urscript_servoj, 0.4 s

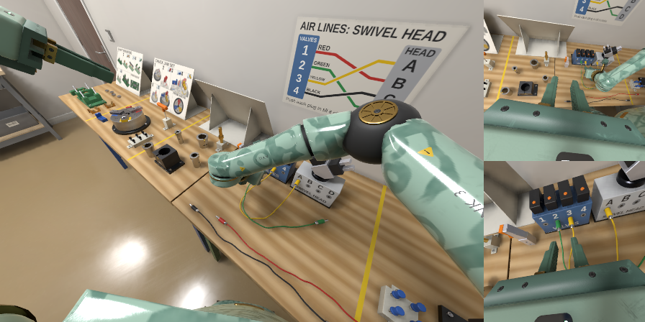R joints 101 -11 -123 84 -151 105 100, 512 11 1004, 64 -37 -67, -51 -86 -1, 26. L joints 126 84 -85 115 -91 86 -29, 428 327 1332, 58 -49 -65, -65 -76 -1, 26. Torso joints 395. Base. Camera 127 12 1434, 70 10 -71, 14 -99 0
servoj([1.7671, -0.1956, -2.1410, 1.4667, -2.6405, 1.8385, 1.7537]) # right
rq_move(194) # right
servoj([2.2032, 1.4737, -1.4801, 2.0017, -1.5912, 1.4993, -0.5131]) # left
rq_move(196) # left
set_torso([0.395])
set_base([0.000, 0.000, 0.0000])

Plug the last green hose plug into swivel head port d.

servoj([1.7941, -0.2470, -2.1380, 1.5926, -2.6426, 1.9408, 1.8416]) # right
servoj([2.2034, 1.4728, -1.4801, 2.0016, -1.5921, 1.4996, -0.5123]) # left
set_base([0.000, 0.000, -0.0002])
